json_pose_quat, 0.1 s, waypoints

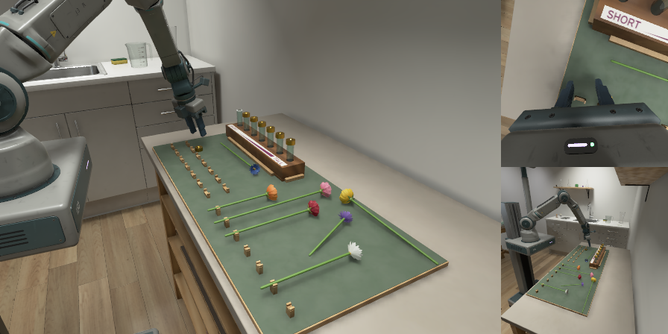R 487 416 878, 24 14 -96, 51 -86 1, 41. Base. Camera 312 -679 1273, 28 85 -44, 95 -32 -2
{"arm": {"position": [0.487, 0.416, 0.878], "rotation": [0.034, -0.955, -0.263, -0.135], "gripper": 0.041}, "base": [0.000, 0.000, 0.000]}

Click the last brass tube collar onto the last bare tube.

{"arm": {"position": [0.486, 0.412, 0.880]}, "base": [0.001, 0.000, 0.000]}
